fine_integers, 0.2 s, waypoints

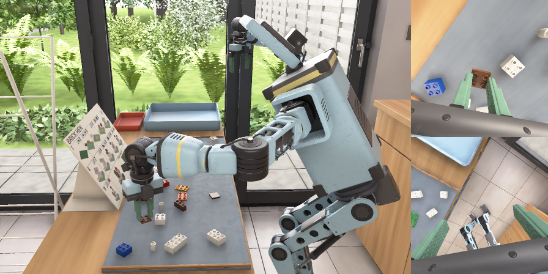R 459 -320 1111, 0 0 -100, -38 -93 0, 110. L 447 629 830, 1 1 -100, -60 -80 -1, 25. Base. Camera -80 1413 1446, 36 -86 -36, -92 -39 0
45871,-32011,111062,30826,-6041,-56,11000,44704,62892,83030,-29662,9971,-33,2464,0,0,0

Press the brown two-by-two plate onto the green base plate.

45864,-31996,111029,30829,-6042,-55,11000,45612,57703,84030,-29520,10645,-40,1532,-12,-16,2
